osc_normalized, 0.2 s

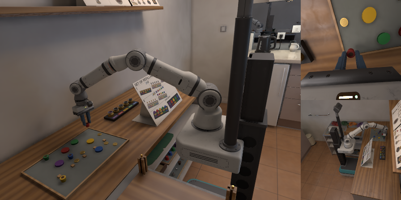R 708 246 76, 0 0 -100, 13 99 0, 24. Base. Camera -135 900 625, 47 -79 -40, -87 -48 -8

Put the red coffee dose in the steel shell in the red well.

[-0.010, -0.216, 0.143, 0.000, 0.000, 0.000, 0.68, 0.000, 0.000, 0.000]
